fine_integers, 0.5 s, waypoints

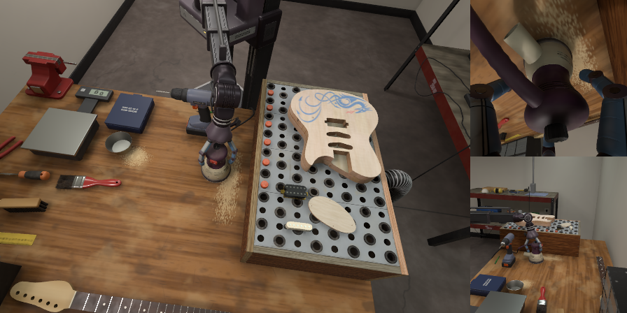R 480 655 102, 27 12 -96, 36 91 22, 103, tips 0 -58 147, 54 31 147, -51 30 147. Camera 748 1033 855, -37 -37 -85, -79 61 7
47978,65505,10206,5675,28337,2539,10320,0,-5780,14662,5405,3111,14695,-5066,2954,14676

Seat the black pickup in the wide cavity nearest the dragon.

47974,65551,11364,5668,28336,2520,10187,0,-5885,14666,5105,2911,14695,-5148,2990,14688
